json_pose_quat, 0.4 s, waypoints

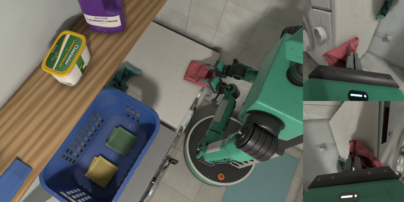R 373 -229 72, 84 -2 -55, -55 0 -84, 7. L 358 -133 73, 82 -20 -53, 54 -1 84, 3. Base. Camera 293 577 1403, 19 -31 -93, -87 -49 -2
{"right": {"position": [0.373, -0.229, 0.072], "rotation": [0.331, -0.618, 0.627, -0.341], "gripper": 0.007}, "left": {"position": [0.358, -0.133, 0.073], "rotation": [0.397, 0.655, 0.580, 0.278], "gripper": 0.003}, "base": [0.000, 0.000, 0.000]}

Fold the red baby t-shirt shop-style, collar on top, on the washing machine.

{"right": {"position": [0.396, -0.229, 0.098], "rotation": [0.301, -0.633, 0.642, -0.311]}, "left": {"position": [0.383, -0.134, 0.101], "rotation": [0.369, 0.668, 0.599, 0.245], "gripper": 0.000}}
